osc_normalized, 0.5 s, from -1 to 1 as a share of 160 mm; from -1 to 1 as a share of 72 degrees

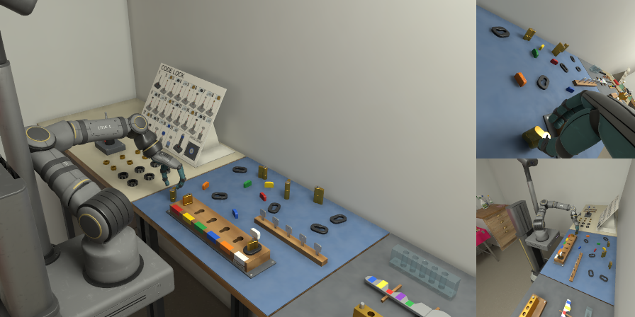R 372 199 61, 0 -1 -100, 54 -84 0, 25, tips 12 20 105, 18 58 105, 4 59 105. Base. Camera -308 -900 823, 58 67 -47, 76 -65 1

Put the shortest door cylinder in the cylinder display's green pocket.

[-0.001, 0.003, -0.007, -0.001, 0.000, 0.007, 0.37, 0.000, 0.000, 0.000, 0.000, 0.000, 0.000, 0.000, 0.000, 0.000, 0.000, 0.000, 0.000]
